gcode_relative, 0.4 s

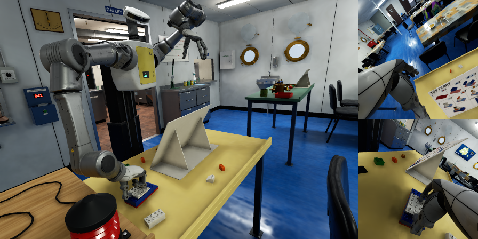R 305 -557 37, -4 11 -99, 33 94 9, 23, tips 15 23 122, 17 77 123, 7 48 69, -11 45 62. L 432 -42 542, -9 5 -99, -97 21 10, 104, tips 9 10 133, 25 -112 135, 6 -113 135, -11 -113 131. Base. Camera 683 -1054 477, -32 91 -27, 95 31 -8

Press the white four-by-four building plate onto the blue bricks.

T1 G91 G1 X0.2 Y-0.5 Z3.0 A-0.1 B-0.3 C0.0 S24.7
T1 M100 (middle) 0.0 -1.0 4.6
T1 M100 (ring) 0.0 -0.2 3.4
